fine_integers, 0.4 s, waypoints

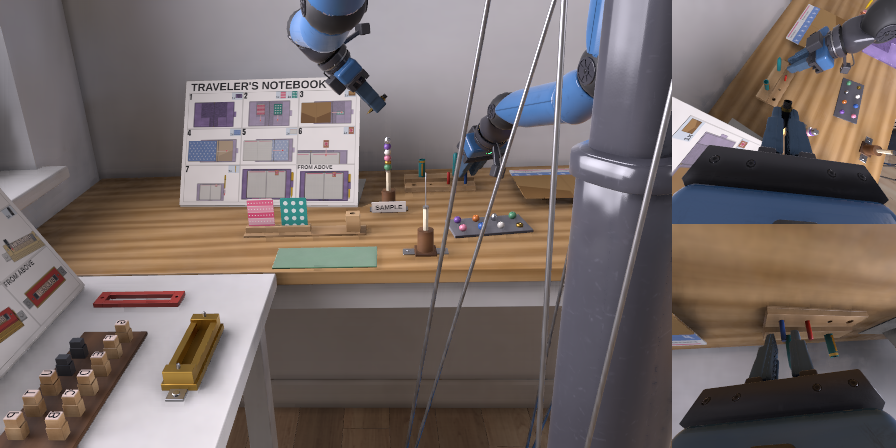R 521 -339 49, 66 -15 -74, 23 97 0, 20. L 591 -135 223, -15 -64 -75, -96 27 -4, 10. Base. Camera -484 621 495, 79 -47 -39, -53 -85 -5
52094,-33881,4897,2759,23885,-1047,2039,59072,-13508,22339,15133,-20200,6166,974,0,0,0

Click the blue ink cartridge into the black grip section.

52540,-33996,4449,2759,23888,-1044,2039,59057,-13504,22361,15127,-20197,6173,0,-14,-2,1
